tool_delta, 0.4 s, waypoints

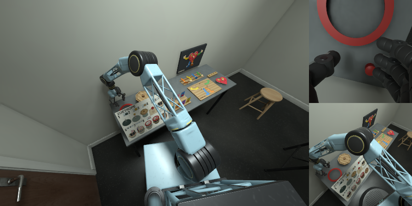R -354 830 631, 12 99 -11, -73 1 -69, 59, tips 0 -48 176, 30 35 178, 0 34 178, -30 35 178. Camera 918, 0 81 59, 100 0 0

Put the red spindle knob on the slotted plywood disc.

R439530512497482525485t500510499i500496500m500497500r500496500
